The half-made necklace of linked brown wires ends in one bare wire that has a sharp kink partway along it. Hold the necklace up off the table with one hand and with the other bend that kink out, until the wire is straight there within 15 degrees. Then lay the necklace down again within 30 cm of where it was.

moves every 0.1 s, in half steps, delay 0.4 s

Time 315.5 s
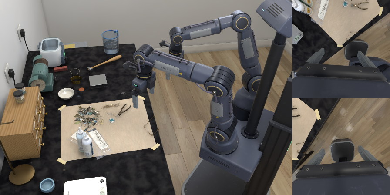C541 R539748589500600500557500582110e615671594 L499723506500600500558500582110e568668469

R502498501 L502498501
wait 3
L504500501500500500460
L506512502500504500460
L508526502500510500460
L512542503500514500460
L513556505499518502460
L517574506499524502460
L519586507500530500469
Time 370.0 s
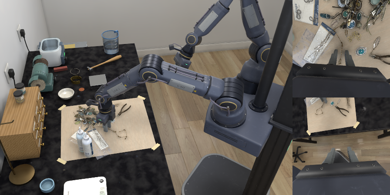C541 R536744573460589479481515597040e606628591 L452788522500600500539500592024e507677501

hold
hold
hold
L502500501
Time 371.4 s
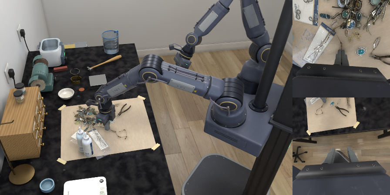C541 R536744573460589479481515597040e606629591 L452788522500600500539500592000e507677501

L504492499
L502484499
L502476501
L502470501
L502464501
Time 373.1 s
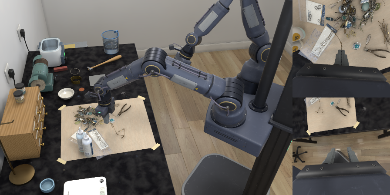C541 R536744573460589479481515597040e606629591 L452776522500600500539500592000e510669500

L502496501
L501486502
L499476502
L499464504
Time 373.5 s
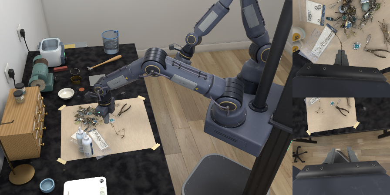C541 R536744573460589479481515597040e606629591 L452776522500600500539500592000e510669500

L497452503
L497438503
L499428504
L499424502
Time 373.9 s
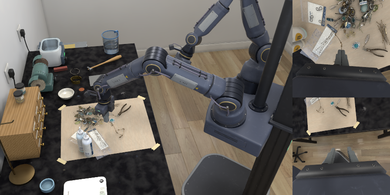C541 R536744573460589479481515597040e606629591 L452772523500600500539500592000e511666500

L498418501
L499418504
L499418504
L502424501
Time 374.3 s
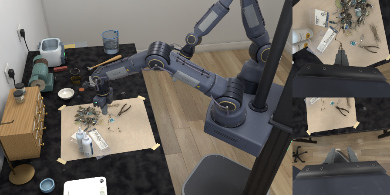C541 R536744573460589479481515597040e606629591 L451759523500600500539500592000e513661499

L502424501
L502430501
L502438501
L504444501
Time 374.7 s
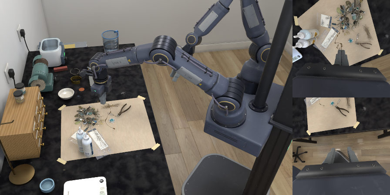C541 R536744573460589479481515597040e606629591 L450742524500600500539500592000e518654498

L504448501
L504458501
L504462501500498500500
L514470502500494500500
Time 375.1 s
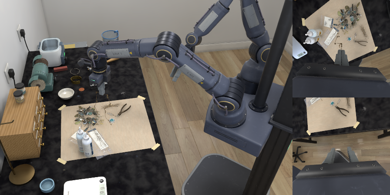C541 R536744573460589479481515597040e606629591 L450728524500600500539500592000e521650497

L526474505500490500500
L545478510500482500500
L562482514500474500500
L573488515500470500500
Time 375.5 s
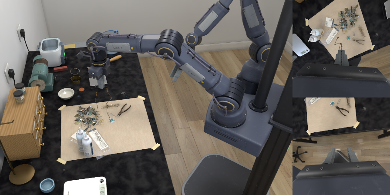C541 R536744573460589479481515597040e606629591 L450720524500600500538500592000e523647497

L575494515500468500500
L576498516500466500500
L575498515500468500500
L569498514500470500500
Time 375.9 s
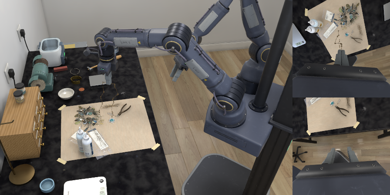C541 R536744573460589479481515597040e606629591 L460716526500600500524500597000e529640496

L561498512500474500500
L542498507499482498500
L524498504501490498500
hold
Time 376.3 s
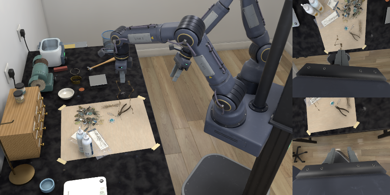C541 R536744573460589479481515597040e606629591 L478716530499600500497500600000e542630492

L504498501500500500500
hold
hold
hold
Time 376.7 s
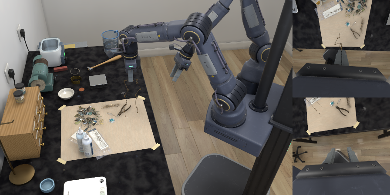C541 R536744573460589479481515597040e606629591 L483716531500600500488500599000e545628492

hold
hold
hold
hold
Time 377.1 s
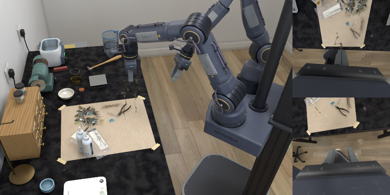C541 R536744573460589479481515597040e606629591 L483715531500600500488500599000e545628492

hold
hold
hold
hold
